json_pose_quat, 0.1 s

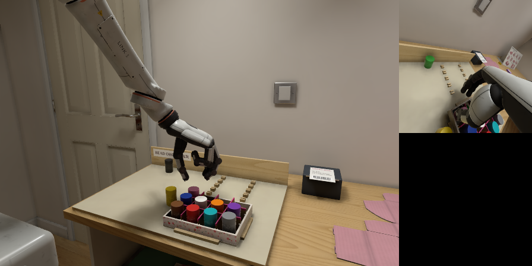R 630 -140 108, 0 0 -100, 62 -78 1, 46, tips 21 33 176, 34 100 178, 9 100 178, -14 57 93, -30 56 82. Base. Camera -26 -471 410, 88 42 -22, 43 -90 -2
{"arm": {"position": [0.630, -0.140, 0.108], "rotation": [0.003, 0.945, 0.328, 0.001], "gripper": 0.046, "thumb": [0.021, 0.033, 0.176], "index": [0.034, 0.100, 0.178], "middle": [0.009, 0.100, 0.178], "ring": [-0.014, 0.057, 0.093], "little": [-0.030, 0.056, 0.082]}, "base": [0.000, 0.000, 0.000]}

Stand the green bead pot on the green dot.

{"arm": {"position": [0.683, -0.129, 0.108], "rotation": [0.003, 0.968, 0.249, 0.000], "thumb": [0.021, 0.032, 0.176], "ring": [-0.014, 0.057, 0.094], "little": [-0.030, 0.056, 0.084]}}
